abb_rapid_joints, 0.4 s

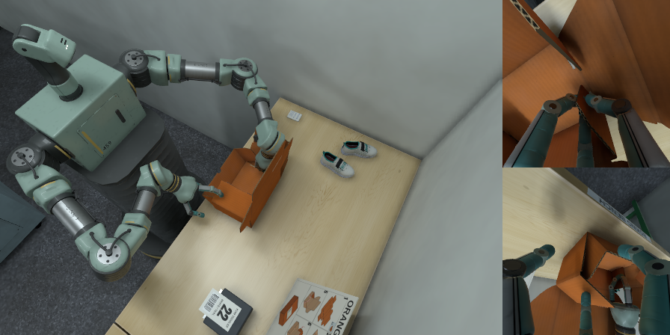R joints 84 17 -107 132 66 -97 58, 417 26 93, 51 29 -81, -15 96 24, 105, tips 0 -60 147, 52 30 146, -53 30 146. L joints 75 41 -86 85 115 -106 -11, 525 267 45, -8 3 -100, -2 100 3, 0, tips 0 7 145, 5 -7 146, -4 -6 144. Torso joints 364. Base. Camera 803 -212 1111, -28 38 -88, 85 53 -4
T_ROB_R: MoveAbsJ [83.9,17.0,-107.2,131.8,65.8,-96.9,58.2], vmax, fine, tool0;
T_ROB_R: g_MoveTo 104.9;
T_ROB_R: Set_thumb [0.0,-60.3,146.6];
T_ROB_R: Set_index [52.4,30.0,146.2];
T_ROB_R: Set_middle [-52.8,29.9,146.5];
T_ROB_L: MoveAbsJ [75.5,41.0,-85.9,85.5,115.4,-106.5,-10.7], vmax, fine, tool0;
T_ROB_L: g_MoveTo 0.0;
T_ROB_L: Set_thumb [0.0,6.6,145.4];
T_ROB_L: Set_index [5.0,-6.7,145.7];
T_ROB_L: Set_middle [-4.2,-5.6,144.5];
Set_torso [364.3];
Set_base [0.0,0.0,0.0];

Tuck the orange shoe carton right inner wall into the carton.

T_ROB_R: MoveAbsJ [85.8,20.4,-102.1,120.1,73.9,-79.5,37.6], vmax, fine, tool0;
T_ROB_R: g_MoveTo 104.8;
T_ROB_R: Set_thumb [0.0,-59.7,146.3];
T_ROB_R: Set_index [52.3,30.1,146.2];
T_ROB_R: Set_middle [-51.1,31.6,146.5];
T_ROB_L: MoveAbsJ [73.9,40.4,-86.0,84.0,114.0,-105.5,-12.0], vmax, fine, tool0;
T_ROB_L: g_MoveTo 27.0;
T_ROB_L: Set_thumb [0.0,-16.3,130.2];
T_ROB_L: Set_index [-21.1,12.8,122.2];
T_ROB_L: Set_middle [21.0,12.2,122.1];
Set_base [0.2,0.0,0.0];
